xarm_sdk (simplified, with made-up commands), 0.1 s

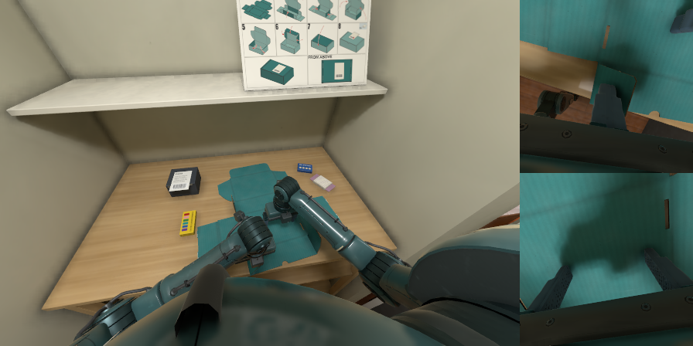R 440 -177 15, 8 0 -100, 5 -100 0, 100. L 327 -49 49, 18 2 -98, 5 -100 -1, 0. Base. Head -14 43. Camera 107 -19 608, 71 -17 -68, -24 -97 0
right.set_servo_cartesian([439.9, -176.9, 15.4, 180.0, -4.8, 2.7])
right.set_gripper_position(771)
left.set_servo_cartesian([326.8, -49.3, 49.5, -179.6, -10.3, 2.8])
left.set_gripper_position(0)
base.move(0.0, 0.0, 0.0)
head.move(-13.7, 43.0)

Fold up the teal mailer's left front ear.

right.set_servo_cartesian([438.7, -177.6, 2.8, 179.9, -4.5, 2.4])
right.set_gripper_position(776)
left.set_servo_cartesian([329.1, -61.2, 26.5, -179.7, -10.1, 2.8])
base.move(0.0, 0.1, 0.0)
